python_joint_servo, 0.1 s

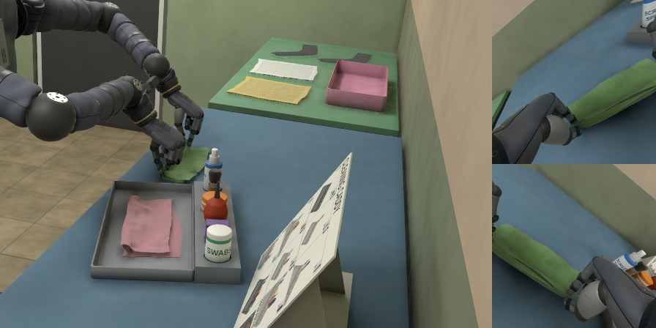R joints 72 8 -91 92 35 -79 89, 530 94 27, -1 8 -100, 100 5 0, 2, tips 15 25 124, 19 40 122, 6 45 63, -10 43 56, -22 42 51. L joints 67 70 -87 115 45 -52 64, 520 297 26, 0 -9 -100, -100 -5 0, 0, tips 16 -39 125, 16 -55 126, 7 -45 63, -10 -43 56, -22 -42 51. Torso joints 663. Base. Camera 942 -1391 669, -13 92 -37, 98 18 9
right.servo_j([1.258, 0.134, -1.592, 1.613, 0.618, -1.385, 1.545])
right.gripper.move(0.002)
right.move_thumb(0.015, 0.025, 0.124)
right.move_index(0.019, 0.040, 0.122)
right.move_middle(0.006, 0.045, 0.063)
right.move_ring(-0.010, 0.043, 0.056)
right.move_little(-0.022, 0.042, 0.051)
left.servo_j([1.178, 1.220, -1.512, 2.000, 0.779, -0.908, 1.121])
left.gripper.move(0.000)
left.move_thumb(0.016, -0.039, 0.125)
left.move_index(0.016, -0.055, 0.126)
left.move_middle(0.007, -0.045, 0.063)
left.move_ring(-0.010, -0.043, 0.056)
left.move_little(-0.022, -0.042, 0.051)
torso.move(0.663)
base.move(0.000, 0.000, 0.000)

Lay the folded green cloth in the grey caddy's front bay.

right.servo_j([1.292, 0.133, -1.555, 1.614, 0.660, -1.411, 1.513])
right.gripper.move(0.000)
right.move_thumb(0.015, 0.032, 0.123)
right.move_index(0.019, 0.036, 0.120)
right.move_middle(0.006, 0.044, 0.063)
right.move_little(-0.021, 0.041, 0.052)
left.servo_j([1.224, 1.220, -1.484, 2.001, 0.850, -0.952, 1.074])
left.move_thumb(0.016, -0.053, 0.120)
left.move_index(0.019, -0.039, 0.121)
left.move_ring(-0.011, -0.043, 0.056)
left.move_little(-0.021, -0.041, 0.051)
